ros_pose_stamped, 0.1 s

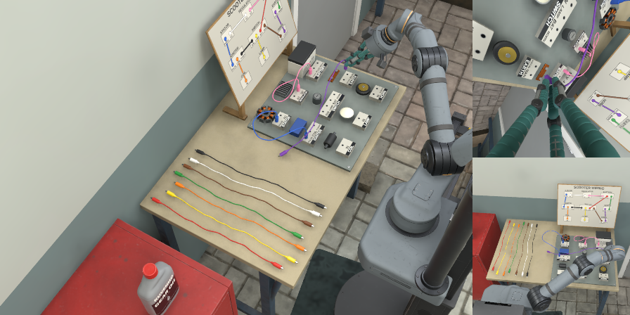R 498 -535 120, 58 10 -81, 15 96 23, 8. Base. Camera 2 911 1653, 34 -46 -82, -85 -52 -6
pose: {position: {x: 0.4979, y: -0.5345, z: 0.1200}, orientation: {x: 0.106, y: 0.944, z: 0.088, w: 0.299}}
gripper: {position: 0.0085}
base: {forward: 0.0000, left: 0.0000, turn_left: 0.000}

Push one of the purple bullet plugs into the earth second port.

pose: {position: {x: 0.5009, y: -0.5385, z: 0.0927}, orientation: {x: 0.108, y: 0.941, z: 0.082, w: 0.309}}
gripper: {position: 0.0069}
